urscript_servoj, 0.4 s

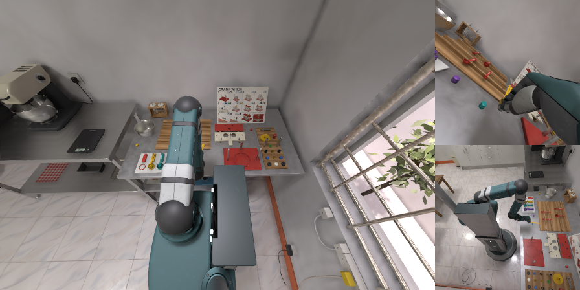R joints 92 64 136 -80 1, 57 -425 88, -1 -40 -92, -5 -91 40, 0, tips 18 42 125, 17 52 126, 7 43 65. Torso joints 779. Base. Head -90 53. Camera -60 99 922, 0 -60 -80, -100 0 0
servoj([1.6144, 1.1105, 2.3706, -1.3990, 0.0140])
rq_move(255)
set_thumb([0.018, 0.042, 0.125])
set_index([0.017, 0.052, 0.126])
set_middle([0.007, 0.043, 0.065])
set_torso([0.779])
set_base([0.000, 0.000, 0.0000])
set_head([-1.5721, 0.9254])

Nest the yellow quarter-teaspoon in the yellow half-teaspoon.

servoj([1.6279, 1.1490, 2.4645, -1.5214, 0.0121])
set_thumb([0.020, 0.057, 0.120])
set_index([0.019, 0.037, 0.120])
set_middle([0.007, 0.043, 0.066])
set_base([0.000, 0.000, 0.0002])
